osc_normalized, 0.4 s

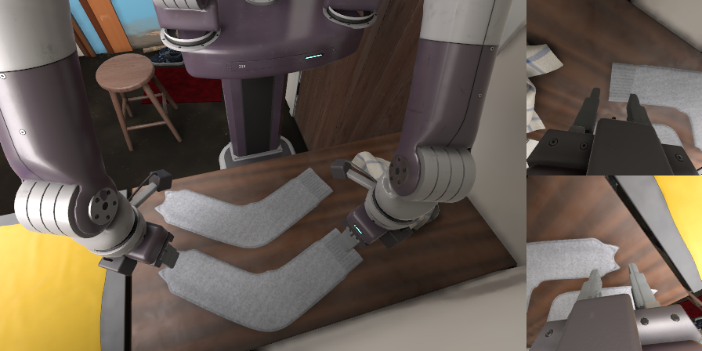R 481 -327 190, 1 3 -100, -50 -86 -3, 44. L 537 31 187, 1 -3 -100, 30 -95 3, 44. Base. Camera 626 -180 643, -49 14 -86, 25 97 2

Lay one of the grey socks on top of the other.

[0.003, 0.006, -0.307, 0.021, -0.006, 0.000, 0.06, -0.002, 0.005, -0.307, -0.018, -0.002, 0.014, 0.06, 0.000, 0.000, 0.000]
